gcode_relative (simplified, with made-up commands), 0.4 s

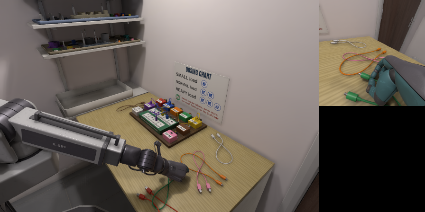R 531 -396 10, 46 27 -85, 50 -87 0, 0, tips 17 39 104, 20 53 102, 7 32 71, -8 29 66, -17 31 57. Base. Camera 71 -756 693, 60 63 -49, 71 -70 -3

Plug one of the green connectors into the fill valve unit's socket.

G91 G1 X0.4 Y0.3 Z-0.1 A0.0 B0.0 C0.0 S8.7
M100 (thumb) -1.2 -12.1 2.9
M100 (index) -2.4 13.0 3.5
M100 (middle) 0.0 3.1 9.3
M100 (ring) -0.3 2.0 8.8
M100 (little) -1.7 2.2 8.4
